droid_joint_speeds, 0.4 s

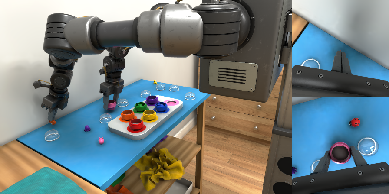R joints 92 -15 -122 56 -59 4 -13, 619 50 37, 25 0 -97, 0 -100 0, 55. L joints 91 20 -121 62 -49 -10 -26, 741 284 45, 45 13 -88, 29 -96 1, 1. Torso joints 703. Base. Camera -100 757 475, 54 -75 -39, -82 -56 -6

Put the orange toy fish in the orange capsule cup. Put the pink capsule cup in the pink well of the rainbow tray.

[0.26, 0.50, 0.29, 1.30, -0.25, -0.43, 0.62, 0.54, 0.25, 0.16, 0.09, 1.15, -0.33, -0.43, 0.59, 1.00, 0.004, 0.000, 0.000, 0.000]
